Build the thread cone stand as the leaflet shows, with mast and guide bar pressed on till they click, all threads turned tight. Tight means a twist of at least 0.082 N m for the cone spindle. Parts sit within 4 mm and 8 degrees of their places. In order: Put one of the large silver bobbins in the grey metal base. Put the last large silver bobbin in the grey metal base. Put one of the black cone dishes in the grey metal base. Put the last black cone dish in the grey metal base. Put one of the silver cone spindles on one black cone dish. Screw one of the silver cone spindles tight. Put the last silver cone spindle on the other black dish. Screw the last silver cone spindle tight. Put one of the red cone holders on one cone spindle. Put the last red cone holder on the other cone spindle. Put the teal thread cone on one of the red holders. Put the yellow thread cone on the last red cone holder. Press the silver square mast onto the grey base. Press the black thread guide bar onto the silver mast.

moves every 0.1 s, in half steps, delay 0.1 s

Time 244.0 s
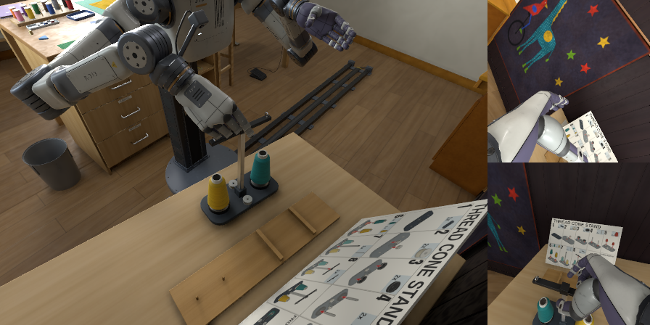C547 R499592359549583527557493418038t515510624i515583625m507544567r490541560l478540555e388591383 L556568426496502400403478504096t515512623i521394624m504394625r487393622l472396602e562624521

R500470502m500500505l501499504
R494452509m500500503r500501503
R485442519m500500502r500500502
R471438536
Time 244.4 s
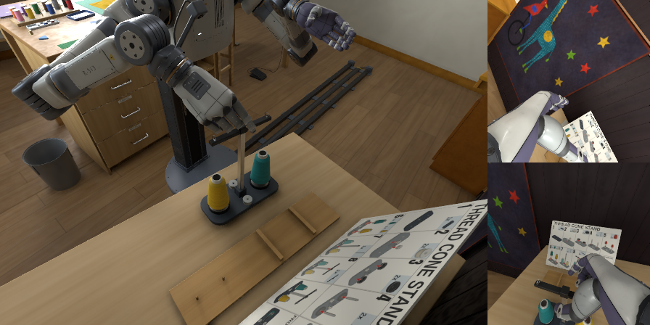C547 R499587359549583527557493418039t515509624i515584625m506544573r490541564l479539559e389590383 L556568426496502400403478504096t515512623i521394624m504394625r487393622l472396602e562624521

R461442550r500499501
R463450551r500499501
R469460544
R478470532
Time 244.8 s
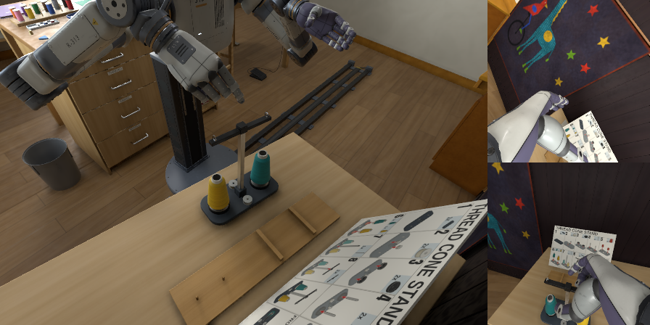C547 R492575368549583527557493418039t515509624i515584625m506543574r490541565l479539559e385583384 L555568426496502400403478504096t515512623i521394624m504394625r487393622l472396602e562624521

R483480520
R491490510
R497496503
hold
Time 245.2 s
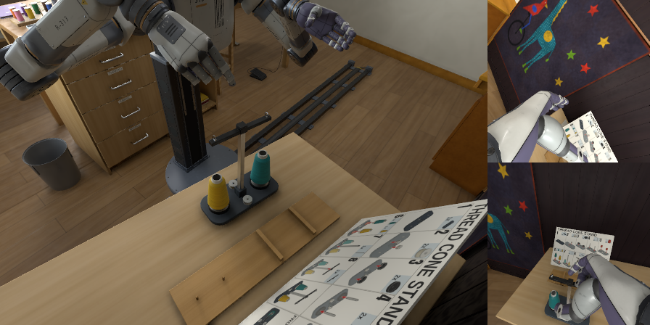C547 R489571373549583527557493418039t515509624i515584625m506543574r490540566l479539559e381579385 L556568426496502400403478504096t515512623i521394624m504394625r487393622l472396602e562624521

hold
hold
hold
hold
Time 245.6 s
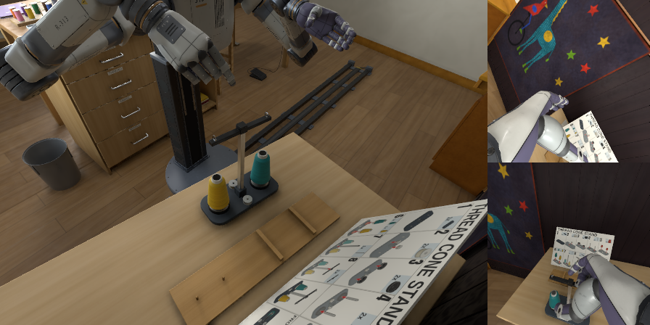C547 R489571373549583527557493418039t515509624i515584625m506543574r490540566l479539559e381579385 L556568426496502400403478504096t515512623i521394624m504394625r487393622l472396602e562624521

R500500500
hold
hold
hold
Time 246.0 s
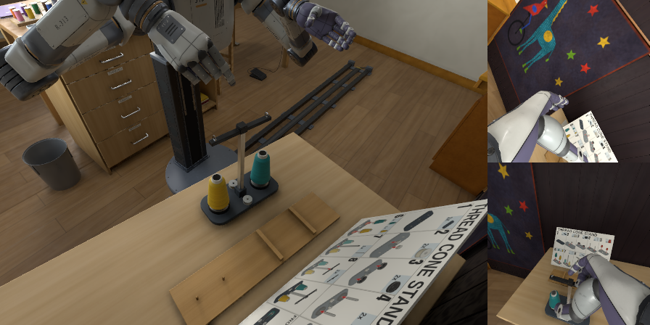C547 R489571373549583527557493418039t515509624i515584625m506543574r490540566l479539559e381579385 L556568426496502400403478504096t515512623i521394624m504394625r487393622l472396602e562624521

hold
hold
hold
hold
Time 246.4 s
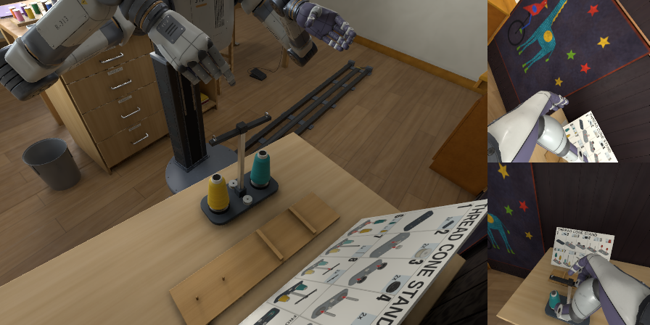C547 R489571373549583527557493418039t515509624i515584625m506543574r490540566l479539559e381579385 L556568426496502400403478504096t515512623i521394624m504394625r487393622l472396602e562624521

done
